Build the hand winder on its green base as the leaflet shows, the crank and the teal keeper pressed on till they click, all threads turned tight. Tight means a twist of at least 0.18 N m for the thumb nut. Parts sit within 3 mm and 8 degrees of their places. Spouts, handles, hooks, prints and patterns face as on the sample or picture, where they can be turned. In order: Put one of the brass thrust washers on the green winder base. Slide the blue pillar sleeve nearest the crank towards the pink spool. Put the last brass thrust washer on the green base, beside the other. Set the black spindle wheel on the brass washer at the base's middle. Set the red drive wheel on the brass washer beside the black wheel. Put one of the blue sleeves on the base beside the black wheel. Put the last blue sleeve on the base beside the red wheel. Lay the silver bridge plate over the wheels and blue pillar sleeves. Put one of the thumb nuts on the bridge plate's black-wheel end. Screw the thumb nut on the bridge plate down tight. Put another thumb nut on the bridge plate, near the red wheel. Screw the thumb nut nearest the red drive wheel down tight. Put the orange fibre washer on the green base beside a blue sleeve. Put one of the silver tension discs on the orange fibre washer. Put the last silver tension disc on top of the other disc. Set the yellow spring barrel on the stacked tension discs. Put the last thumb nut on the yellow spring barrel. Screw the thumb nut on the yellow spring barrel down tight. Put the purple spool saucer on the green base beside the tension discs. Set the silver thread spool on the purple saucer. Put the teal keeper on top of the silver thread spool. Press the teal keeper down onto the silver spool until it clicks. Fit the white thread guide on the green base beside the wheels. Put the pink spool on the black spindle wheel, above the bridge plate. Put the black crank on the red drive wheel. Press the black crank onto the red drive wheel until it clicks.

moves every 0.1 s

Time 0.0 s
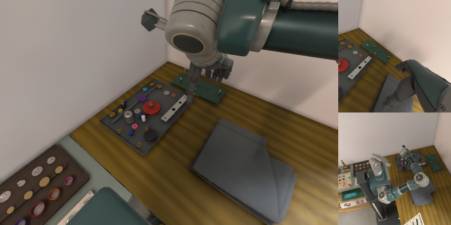C550 R517569325500600500560500580096t515488623i521606624m504606625r487607622l472604602e576519265 E537550

R499500499
E492500
E471498
E441497
E408495
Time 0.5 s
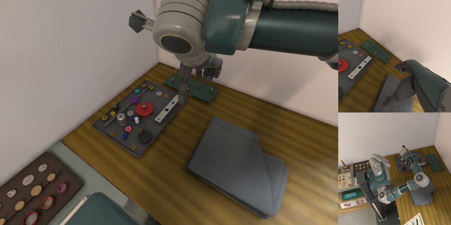C550 R508569327500600500552500585096t515488623i521606624m504606625r487607622l472604602e572519272 E531550

E378494
E356492
E344492
E343491
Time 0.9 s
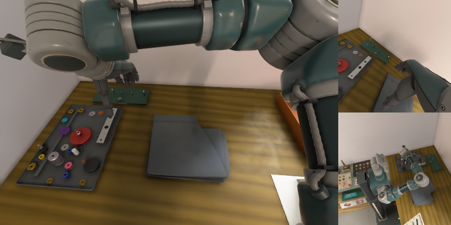C548 R453570318500600500499500600096t515488623i521606624m504606625r487607622l472604602e536520305 E499548

E353492
E372493
E401495
E436497
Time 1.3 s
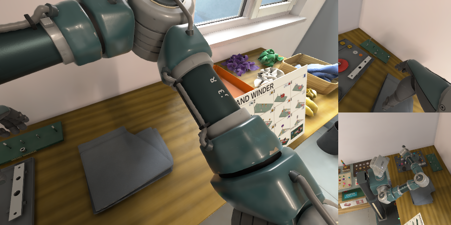C546 R410571279500600500445500584096t515488623i521606624m504606625r487607622l472604602e487520314 E467546

hold
hold
hold
hold
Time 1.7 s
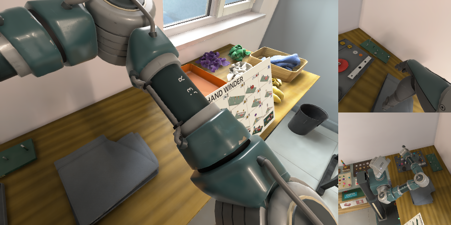C546 R405571269500600500436500577096t515488623i521606624m504606625r487607622l472604602e477521313 E460546

hold
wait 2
R500497499
R500492499e500493500
R500484499e500485500
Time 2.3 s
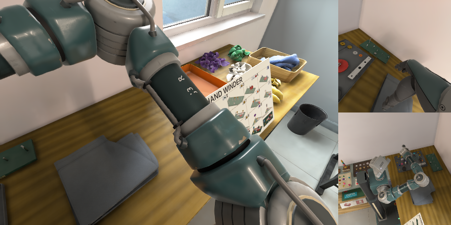C546 R405570269500600500436500577096t515488623i521606624m504606625r487607622l472604602e477521312 E460546

R500478498e500479500
R500473498e500477500
R500474498e500477500
R500477499e500478500
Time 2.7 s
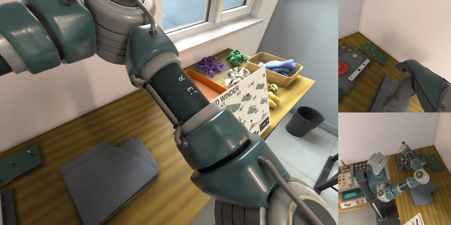C546 R405569269500600500436500577096t515488623i521606624m504606625r487607622l472604602e477521312 E460546

R500480499e500480501
R500478499e500479501
R500477499e500478501
R501477499e500478500
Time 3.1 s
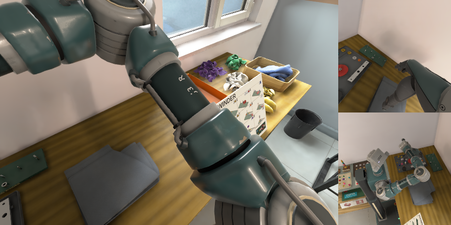C546 R405569269500600500436500577096t515488623i521606624m504606625r487607622l472604602e477520312 E460546

R501479499e500479500
R500479498e500480500
R500480498e500481500
R500484498e499483501
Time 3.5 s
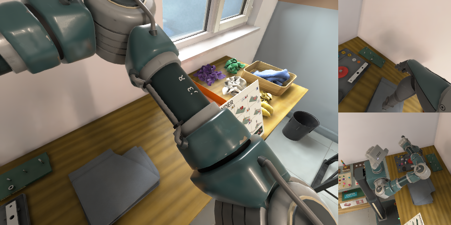C546 R405569269500600500436500577096t515488623i521606624m504606625r487607622l472604602e477521312 E460546

R500490499e499487502
hold
hold
hold
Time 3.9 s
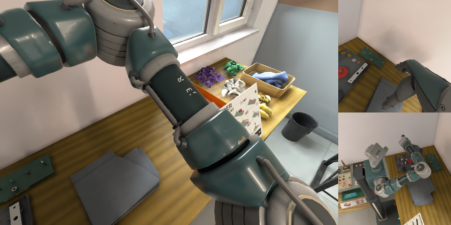C546 R405571269500600500436500577096t515488623i521606624m504606625r487607622l472604602e477521312 E460546

hold
hold
B500500504
B501501516
B502501527
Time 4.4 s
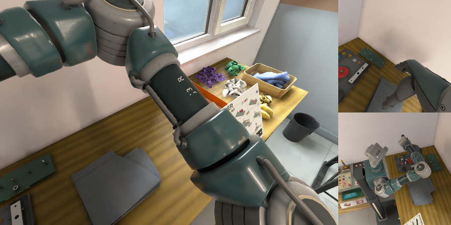C546 R405571269500600500436500577096t515488623i521606624m504606625r487607622l472604602e477521312 E460546

B503502528
B502501516
hold
B500500500
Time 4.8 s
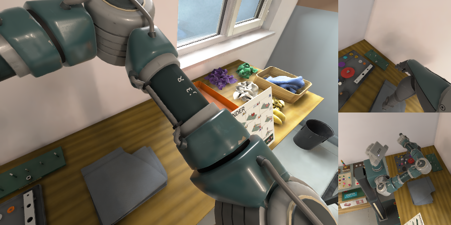C546 R405571269500600500436500577096t515488623i521606624m504606625r487607622l472604602e478521312 E460546

B500500502
B500500505
B500500507
B501500509
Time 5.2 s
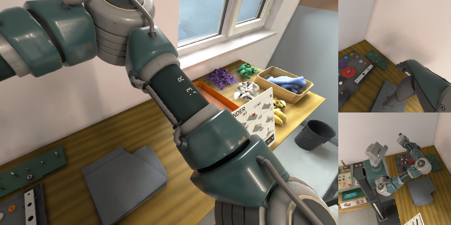C546 R405571269500600500436500577096t515488623i521606624m504606625r487607622l472604602e477520312 E460546

B501501510
B501501511
B501501512
B501500514
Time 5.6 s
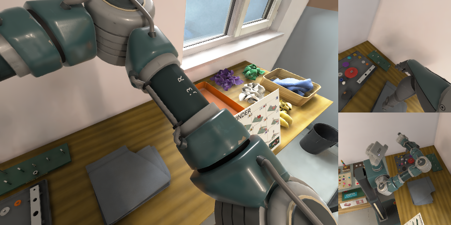C546 R405571269500600500436500577096t515488623i521606624m504606625r487607622l472604602e476521312 E460546

B501501515
B502501516
B502501516
B502500517
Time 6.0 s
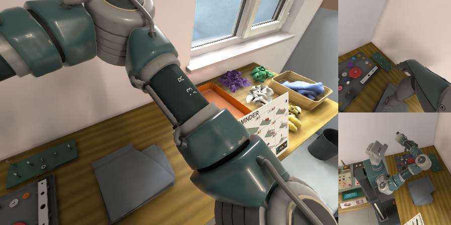C546 R405571269500600500436500577096t515488623i521606624m504606625r487607622l472604602e477521313 E460546

B501501517
B501501518
B501501518
B502501519
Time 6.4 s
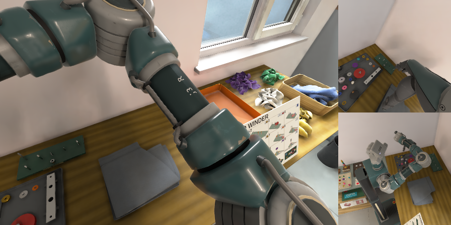C546 R405571269500600500436500577096t515488623i521606624m504606625r487607622l472604602e477520312 E460546

B502501518
B502501518
B501501518
R501500498 B501501518
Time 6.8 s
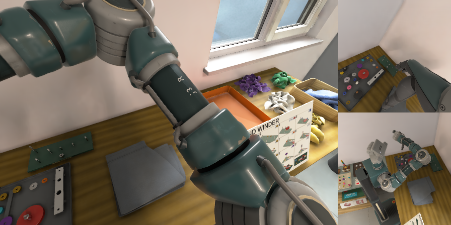C546 R405571269500600500436500577096t515488623i521606624m504606625r487607622l472604602e476520312 E460546

B501501517
B502501516
B502501515
B502500514
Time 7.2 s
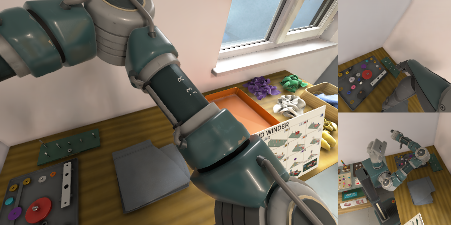C546 R405571269500600500436500577096t515488623i521606624m504606625r487607622l472604602e477521312 E460546

B501500513
B501501512
B501501511
B501501510
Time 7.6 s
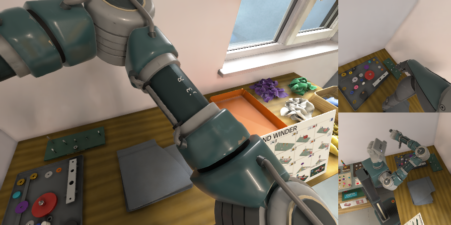C546 R405571269500600500436500577096t515488623i521606624m504606625r487607622l472604602e477521312 E460546

B500500509
B500500507
B500500505
B501500503
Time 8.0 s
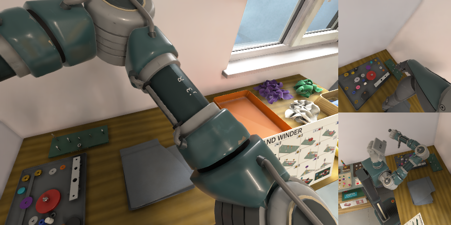C546 R405571269500600500436500577096t515488623i521606624m504606625r487607622l472604602e477521312 E460546

hold
hold
hold
hold
hold
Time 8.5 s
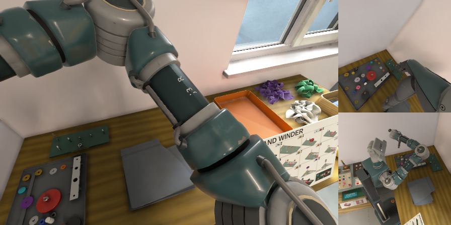C546 R405571269500600500436500577096t515488623i521606624m504606625r487607622l472604602e477521312 E460546

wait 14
E501500
E515506
E542518
E577532
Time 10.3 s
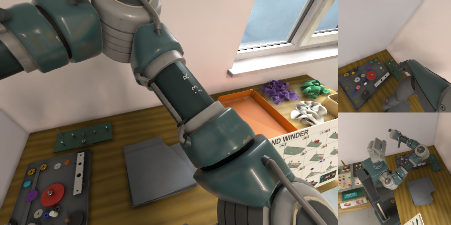C547 R407570274500600500440500580096t515488623i521606624m504606625r487607622l472604602e482520314 E463547

E609546
E631555
E639559
E631555
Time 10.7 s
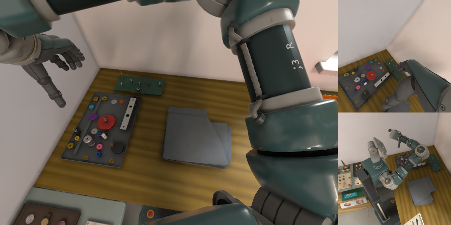C559 R441566313500600500485500599096t515488623i521606624m504606625r487607622l472604602e525515313 E491559

E609546
E574531
hold
hold
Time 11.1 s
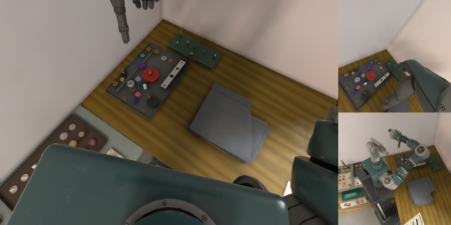C568 R476562331500600500523500597096t515488623i521606624m504606625r487607622l472604602e554512299 E513568

hold
hold
hold
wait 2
B495498500
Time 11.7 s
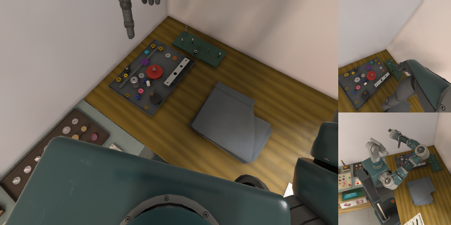C569 R478562331500600500525500597096t515488623i521606624m504606625r487607622l472604602e555512298 E514569

B484492500
B470485501
B462481501
B464482500
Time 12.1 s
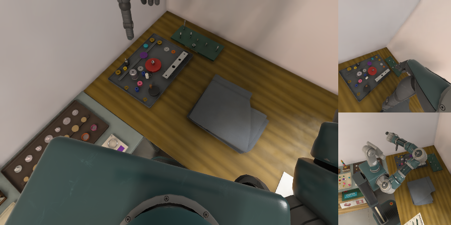C569 R478562330500600500525500597096t515488623i521606624m504606625r487607622l472604602e555512300 E514569

B476488500
B491495502
B500501507
B501502515
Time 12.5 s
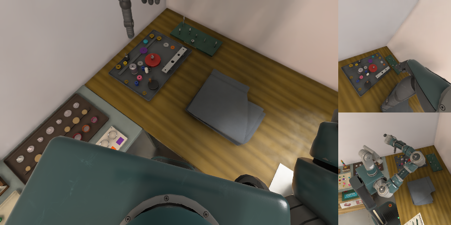C569 R478562332500600500525500597096t515488623i521606624m504606625r487607622l472604602e555512298 E514569

B497501525
B493500534
B490500543
B489499551
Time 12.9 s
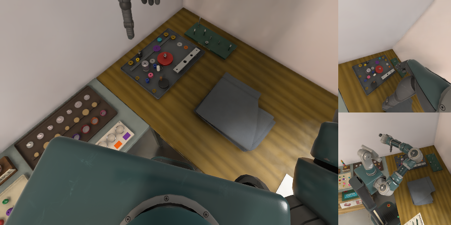C569 R478562331500600500525500597096t515488623i521606624m504606625r487607622l472604602e557512297 E514569

B488499558
B488499564
B487500570
B486500575
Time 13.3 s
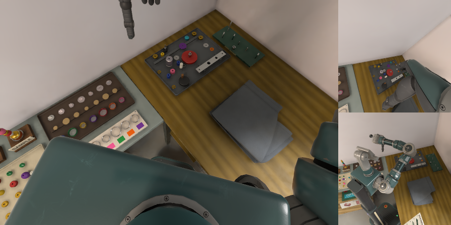C569 R478562331500600500525500597096t515488623i521606624m504606625r487607622l472604602e558512296 E514569

B484499579
B484499582
B484499584
B484499585
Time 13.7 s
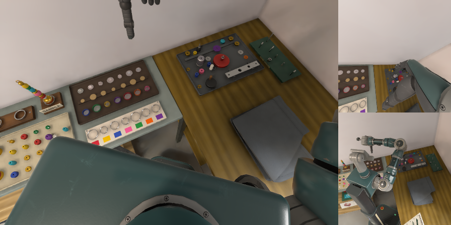C569 R478562331500600500525500597096t515488623i521606624m504606625r487607622l472604602e558512297 E514569

B484499584
B484499583
B484499581
B485499578
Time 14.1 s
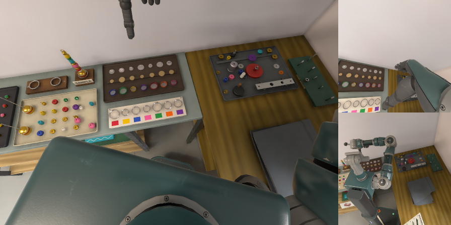C569 R478562331500600500525500597096t515488623i521606624m504606625r487607622l472604602e555512297 E514569

B486500573
B487500568
B488500562
B490499556
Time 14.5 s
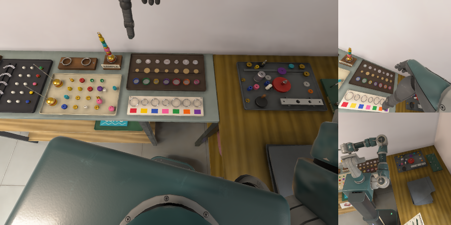C569 R478562331500600500525500597096t515488623i521606624m504606625r487607622l472604602e555512298 E514569

B491500548
B492500540
B494500530
B496500522
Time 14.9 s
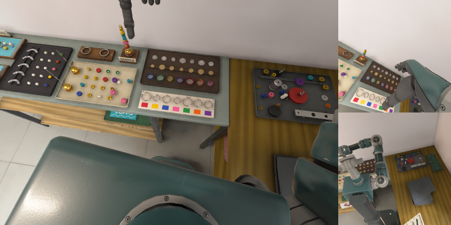C569 R478562331500600500525500597096t515488623i521606624m504606625r487607622l472604602e556512298 E514569

B498500512
hold
hold
B500500500
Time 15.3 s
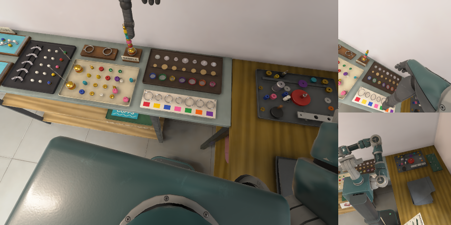C569 R478562331500600500525500597096t515488623i521606624m504606625r487607622l472604602e555512298 E514569

B505496499
B516487497
B528478494
B535473493
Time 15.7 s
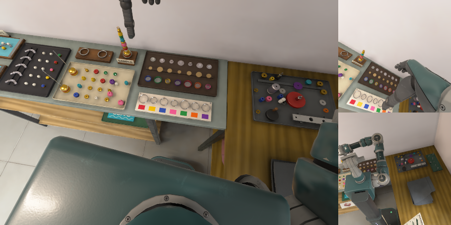C569 R478562332500600500525500597096t515488623i521606624m504606625r487607622l472604602e557512299 E514569

B533474493
B524482495
B510493497
hold
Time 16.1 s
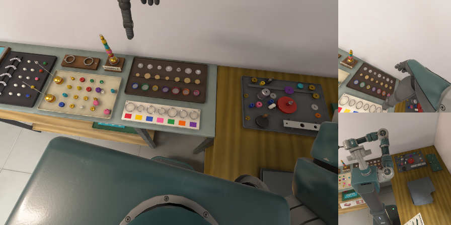C569 R477562330499600500525501597096t515488623i521606624m504606625r487607622l472604602e553512296 E514569

B497501500
B500500500
B502498500
B504497499
